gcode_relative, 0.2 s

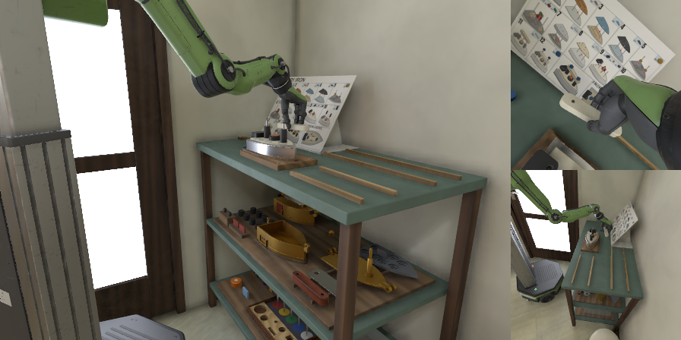R 637 -333 901, 5 -3 -100, 90 -42 6, 23, tips 15 27 124, 24 65 125, 7 65 125, -10 42 56. Base. Camera -477 -730 1050, 87 43 -26, 44 -90 -1

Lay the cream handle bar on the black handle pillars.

G91 G1 X0.0 Y0.0 Z0.0 A0.0 B0.0 C0.0 S8.5
M100 (base) 0.0 0.0 1.7
